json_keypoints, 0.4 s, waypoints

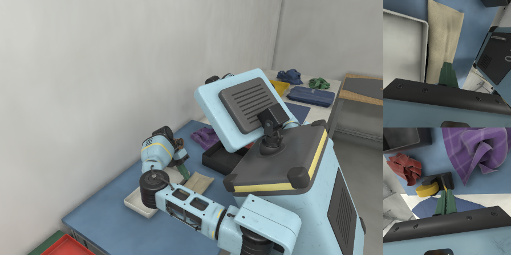R 543 -497 125, -33 0 -94, 94 1 -33, 2. L 460 3 76, -57 0 -82, -82 1 57, 0. Base. Camera -28 707 821, 47 -72 -50, -84 -54 -1
{"right": {"points": [582.9, -497.2, 237.7, 532.8, -497.1, 128.2, 553.1, -496.9, 121.0]}, "left": {"points": [528.4, 2.3, 174.1, 451.4, 2.6, 81.5, 467.8, 2.4, 70.0]}, "base": [0.0, 0.0, 0.000]}

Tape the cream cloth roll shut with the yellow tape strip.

{"right": {"points": [566.3, -496.9, 244.1, 515.4, -496.7, 134.8, 536.9, -496.4, 127.2]}}
